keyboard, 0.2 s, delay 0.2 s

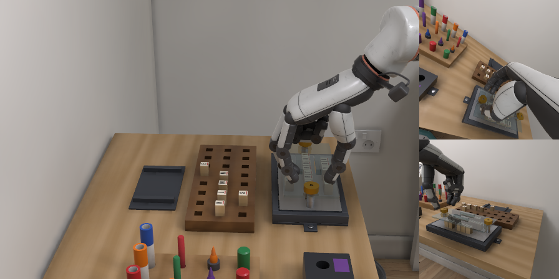R 172 545 967, -2 100 2, -98 -2 21, 42, tips 21 35 177, 33 98 178, 9 98 178, -14 57 94, -30 55 85. Base. Camera 642, -1 44 90, 100 2 0

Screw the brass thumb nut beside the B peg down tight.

> d1 f4 x1
